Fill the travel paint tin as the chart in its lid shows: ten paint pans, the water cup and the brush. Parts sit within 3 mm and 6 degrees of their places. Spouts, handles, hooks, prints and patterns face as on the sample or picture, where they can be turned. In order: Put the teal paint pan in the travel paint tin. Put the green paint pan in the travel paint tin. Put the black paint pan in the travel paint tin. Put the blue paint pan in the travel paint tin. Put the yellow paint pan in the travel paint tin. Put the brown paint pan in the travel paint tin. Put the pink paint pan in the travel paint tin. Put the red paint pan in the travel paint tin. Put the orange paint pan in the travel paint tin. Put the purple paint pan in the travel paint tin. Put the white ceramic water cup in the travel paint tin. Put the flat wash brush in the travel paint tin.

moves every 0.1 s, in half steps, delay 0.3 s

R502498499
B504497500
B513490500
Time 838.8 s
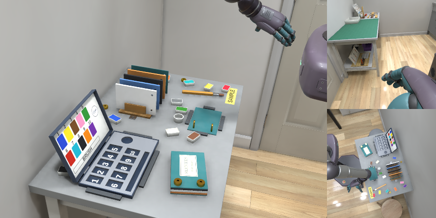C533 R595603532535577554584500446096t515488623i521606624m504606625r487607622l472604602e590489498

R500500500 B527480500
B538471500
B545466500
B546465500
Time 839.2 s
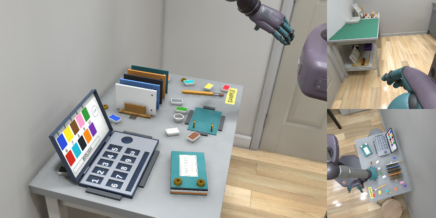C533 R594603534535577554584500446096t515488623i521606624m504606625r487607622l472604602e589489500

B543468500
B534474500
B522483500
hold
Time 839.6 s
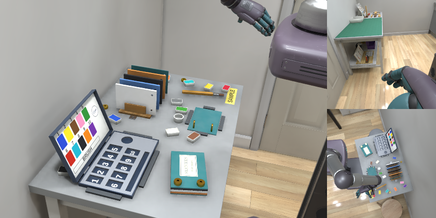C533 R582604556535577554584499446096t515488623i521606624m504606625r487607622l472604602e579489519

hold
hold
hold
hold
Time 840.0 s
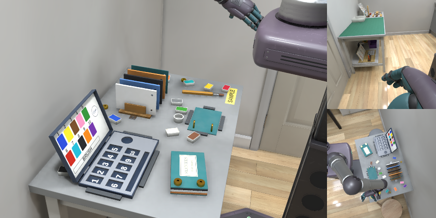C533 R578604565535577553584499446096t515488623i521606624m504606625r487607622l472604602e573489531

hold
hold
hold
hold
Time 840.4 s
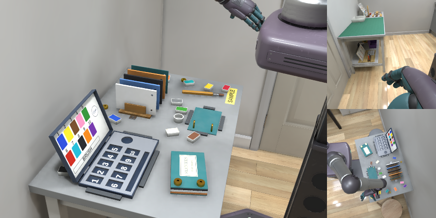C533 R578603564535577554584500446096t515488623i521606624m504606625r487607622l472604602e573489530

Rm500498500
Ri498500500m500481499r500489501l500498501
Ri496500500m500456485r500458494l502476507
Ri495500500m502444462r502436467l506446496
Rm502458456r503448447l507438468
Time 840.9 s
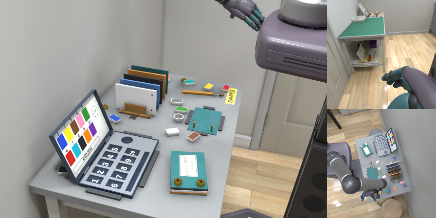C533 R578603564535577554584500446096t515488623i521606624m504605625r487606622l472604602e573489530

Ri498500500m502481468r502476456l504462454
Rl502488462
Rm500499494l500500484
Rt500501500i500499500m500500495r500501495l501500494
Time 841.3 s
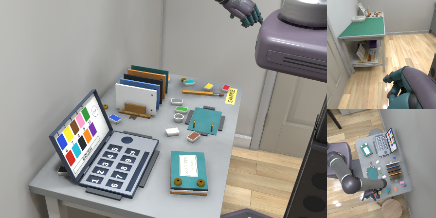C533 R578603564535577554584500446072t515488623i516604624m506545586r490540581l478542587e573489530

R499502498498504501500t500511501i500489501
R496506500497508502500t500514501i500488501
R488514503492518507500t500515501i500485501r500500499
R481520504489526509500t500513500i500486500
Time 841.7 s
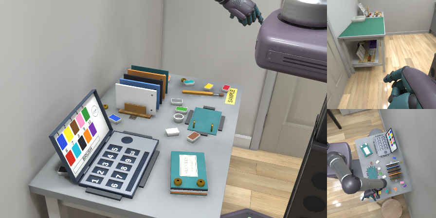C533 R578603564535577554584500446070t515489623i516604624m506543575r490540568l479539560e573489530

R475528505487534513500t500505500i500498500
R472532507483540515500t500514500i500487500m500500499r500500498l500500499
R468536510484544516500t500505500i500495500m500500501r500500499l500500501
R468536510483546519500t500504500l500500501
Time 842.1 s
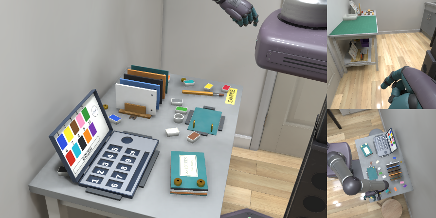C533 R576606564538580547578500438043t515507624i516585625m506543574r490540566l479539559e573492532

R467536508486546520500t500511499i500489499m500500499l500501500
R469536507487546522500t499500500i500501500m500501500r500500501l500501500
R469536507487546522500t500498500
R469538507490544522500i499507500m500500501
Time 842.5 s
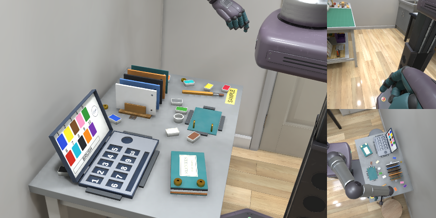C533 R571612565539587530561499421033t515514624i516579625m506543575r490540565l479539560e575499538

R470538508491544524500l500499500
R471538506493546523500
R471536506494546525500
R471536506495546524500l501500500e545546520
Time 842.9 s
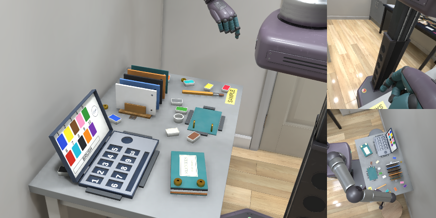C533 R566618566534593514539500408033t515514624i515580625m506544575r490540566l478540560e579507543

R471536506496546525500
R471538506498546524500
R473538505499546526500
R472538503502546527500
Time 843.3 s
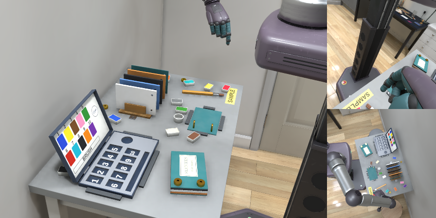C533 R560625567524597503515500401034t515513624i515581625m506544575r490540566l479539560e584514546

R472538503504546526500
R470536501505546525500
R470538501507546524500
R470538501507546524500
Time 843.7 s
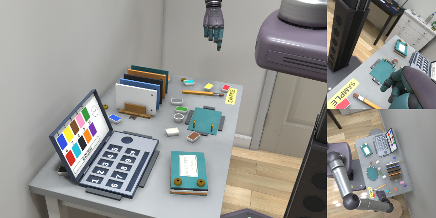C533 R555631568511599499489500401034t515513624i515581625m506544575r490540566l479539560e592521549

R472538500510544524500
R472536500512544523500
R472538500513546522500
R469538500513546522500
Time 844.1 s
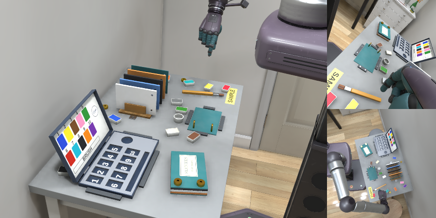C533 R550637569498600501465500406034t515513624i515581625m506544575r490540566l479539560e599525549

R469538500515546521500
R469538500515546521500
R468538498516546519500
R469538500517546518500
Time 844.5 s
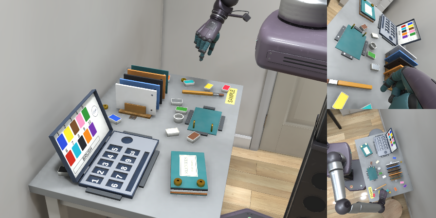C533 R544644569487599509442500418034t515513624i515581625m506544575r490540566l479539560e608528548

R468538498519546517500
R468540498521546515500
R468542498522546513500
R468546498523546512500
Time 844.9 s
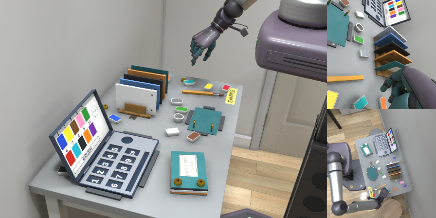C533 R539650570481596522424500436034t515513624i515581625m506544575r490540566l479539560e616534547

R468548498522542510500
R473550498518536508500
R478550499515528505500
R486548499511518503500
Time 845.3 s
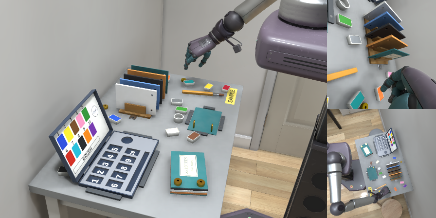C533 R534657571482591538410500457034t515513624i515581625m506544575r490540566l479539560e622543545

R492538498
R496524498
R501510497501502502500
R501502497
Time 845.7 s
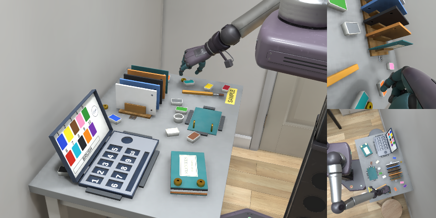C533 R531665571486587547404500471034t515513624i515581625m506544575r490540566l479539560e625556543

hold
hold
hold
hold
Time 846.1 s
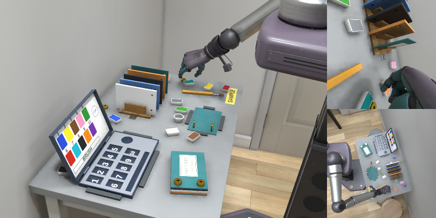C533 R530667571486587548404500472034t515513624i515581625m506544575r490540566l479539560e626560542

R501498497
R500496496
hold
R501498497
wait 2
R503506498502500499500
R508516498
R508526498
R508532498
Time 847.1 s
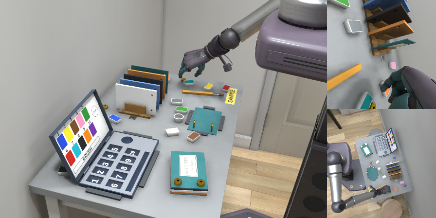C533 R530667571486587548404500472034t515513624i515581625m506544575r490540566l479539560e626560542

R505530497
R503526498
hold
hold
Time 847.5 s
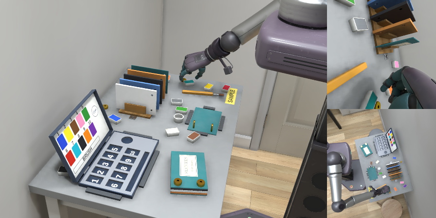C533 R531671571486587548404500472034t515513624i515581625m506544575r490540566l479539560e626564541

R499502498
hold
hold
hold
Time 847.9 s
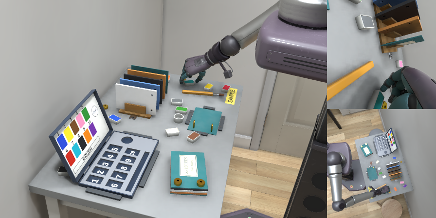C533 R532674571486586548404500472034t515513624i515581625m506544575r490540566l479539560e626567540

Rt500505500i500495500
hold
Rt500505500i500495500
Rt500504500i500495500
Rt500504500i500495500
Rt500504500i500495500
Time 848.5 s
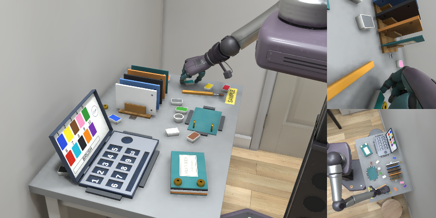C533 R532674571486587548404500472028t515517624i515577625m506543574r490540566l479539560e626567540

Rt500501500i501498500
Rt500503499i501496499m500500498r500500498l500500498
R501490497m500500497r500500497
R501478497t500505499i500495499m500500497l500500497
R498464489i500496500m500500497r500500497
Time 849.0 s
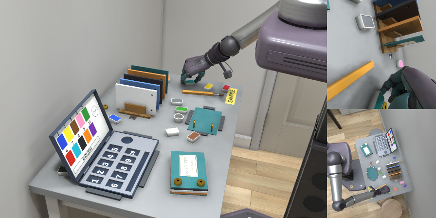C533 R532674571486587548404500472025t515519625i515574626m506543574r490540566l479539560e626567540

R495456475499500498500m500500497l500501498
R486450450496500493500r500501498
R479448422492502486500
R472450398486500480500e413392545
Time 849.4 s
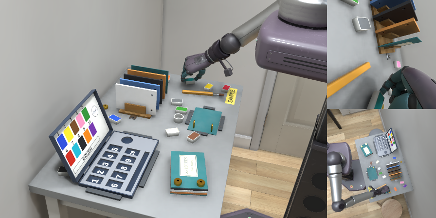C533 R532671570486586548404500472024t515519624i515573625m506543570r490540563l479539556e627565541

R469456381481498472500
R467462378477496465500
R469468381474494460500
R468472388475496459500
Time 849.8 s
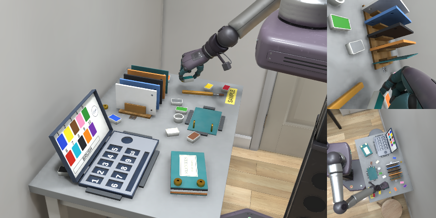C533 R528663558492590544404506472024t515520624i515573626m506543569r490541561l478540556e620552546

R467476394475496459500
R468478396477498458500
R466482397478500459500
R464482396479502461500
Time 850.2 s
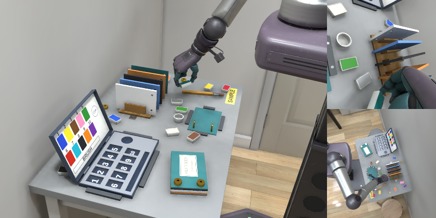C533 R524659539511594531408521468024t515520624i515573626m506543569r490541561l478540555e591530551

R462484393481504465500
R460486394486506469500
R459488396489508474500t501505500r500500499e345474341
R461490402493508481500e380486357
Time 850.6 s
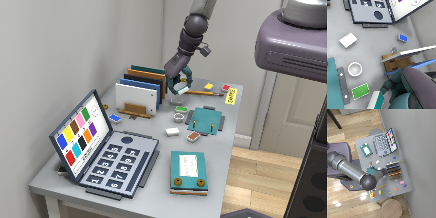C533 R519656522532593519414537464024t515520624i515573626m506543569r490541561l478540555e553515538

R461492407495508487500e412492380
R461494402497510495500e440498408
R455496394501512502500e462498432
R453498386506514510500e483504471
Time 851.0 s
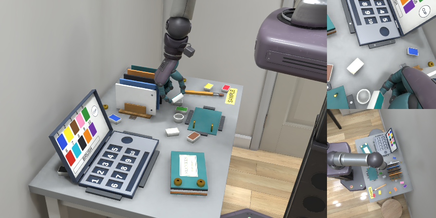C533 R513654506545588512419546465024t515520625i515573626m506543569r490541561l478540555e527509514

R449500384510516517500e500520516
R453500390513516522500e511538549
R455500401517516525500
R457500409519516528500
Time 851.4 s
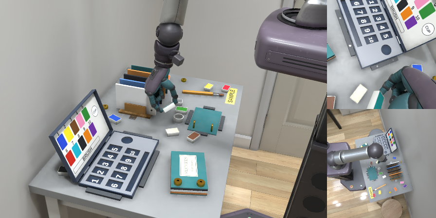C533 R506654489545589510416546471024t516520625i515573626m506543569r490541561l478540555e519508501

R458500413522518529500
R460502417523518531500e464564475
R461504419525520530500e452562447
R462508420526520529500e446562425
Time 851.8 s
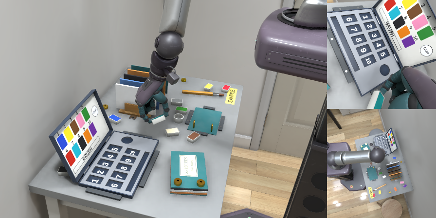C533 R498654473534593515409537483024t516520625i515573626m506543569r490541561l478540555e520515507

R459510420530520526500e442562399
R458514418531522525500
R457516412532524523500
R454518404532526523500
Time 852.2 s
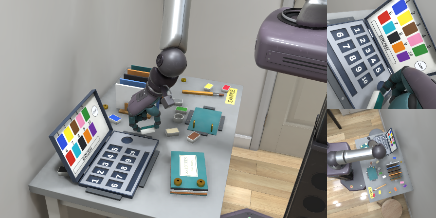C533 R491655460522594525403523497024t516520625i515573626m506543569r490541561l478540555e513525501

R449524395533526520500
R450530397528526516500
R454536407523522512500e495586375
R464542428514516508500
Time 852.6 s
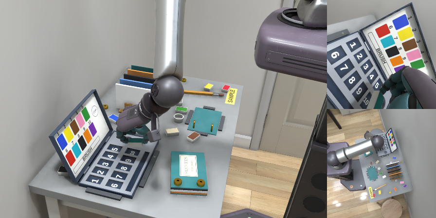C533 R482658446514591539401510513024t516520625i515573626m506543569r490541561l478540555e505535481

R477544453
R487540475
R497534490
R501524497
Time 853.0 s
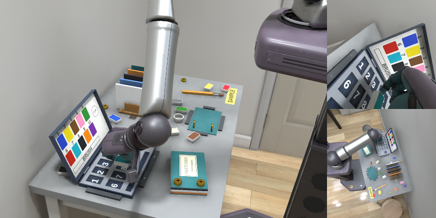C533 R475664432514587548403501525024t516520625i515573626m506543569r490541561l478540555e503548460

hold
hold
hold
hold
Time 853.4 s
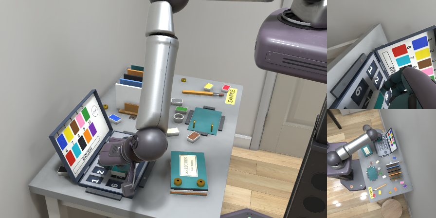C533 R474670430514586549403501526024t516520625i515573626m506543569r490541561l478540555e504554455

hold
hold
R504498502
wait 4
R501502502501502502500
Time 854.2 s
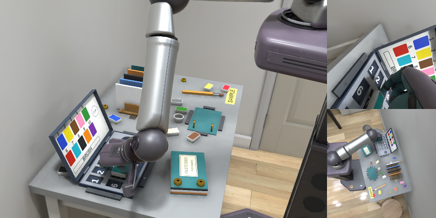C533 R474670430513586548403501526024t516520625i515573626m506543569r490541561l478540555e504554455

R499506503
R499510503
R498510501
R500508500
R503506501
R503504501
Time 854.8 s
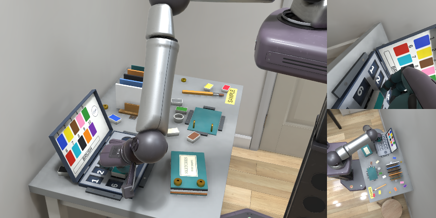C533 R474671430513586549404500527024t516520625i515573626m506543569r490541561l478540555e504555455

hold
hold
hold
Rt501502500i500497500
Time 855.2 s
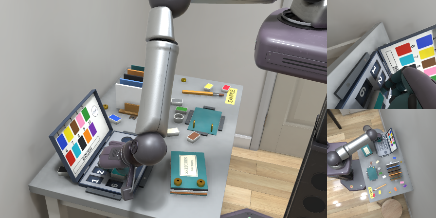C533 R473672430513586549404500527024t516520625i515573626m506543569r490541561l478540555e504557454

Rt501500500i500499500
Rt500498500i500502500
Rt500496500i500503500
Rt500497500
hold
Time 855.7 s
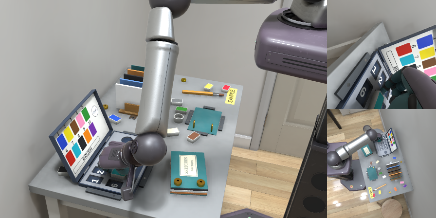C533 R473672430513586549404500527024t515520625i515574626m506543569r490541561l478540555e504557454

hold
Rt501499500
R503490501
R503478501
R506462506498502501500m500500501r500500501l500500501
R509452515497506502500t500501500m500500503r500500502l500500502
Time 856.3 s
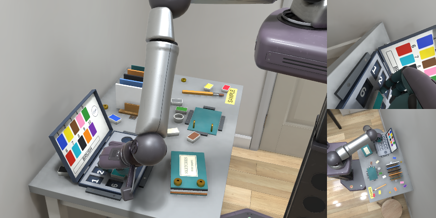C533 R473672430513586549404500527028t515517625i515576626m506543569r490541561l478540555e504557454

R517448532490514503500m500500504r500499503l501499503
R526452552484524505500t499501500m500500504r500499503
R536458569479532508500r500500502l500500502e497456588
R542464582476538510500r500500502l500500501e501462604
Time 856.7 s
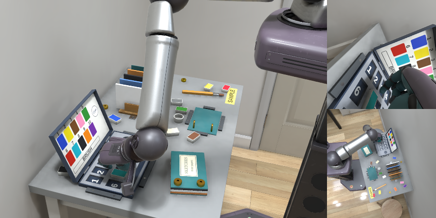C533 R474668431513587548404500528029t516516625i515577626m506543570r490541562l478540556e503553456

R548468588475540513500l500500501
R549472590476542514500
R550476591477542516500
R552480590477544516500
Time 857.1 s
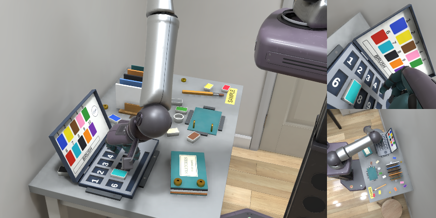C533 R478661440516592537409500542028t515517625i515577626m506543574r490540565l478539559e503545468

R552482590476544519500e531482607
R552486590479544519500
R553488592480544521500
R553490592481542523500
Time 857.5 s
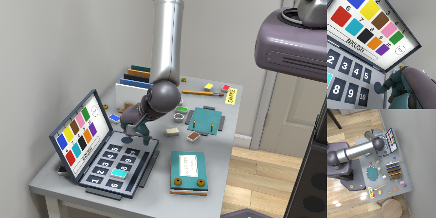C533 R486658454515597520421499562028t515517625i515577626m506543574r490540566l479539559e505540485

R553492589482542525500
R555496588485542525500e550498591
R555498588485544525500e555506588
R555500588488544526500e557510585
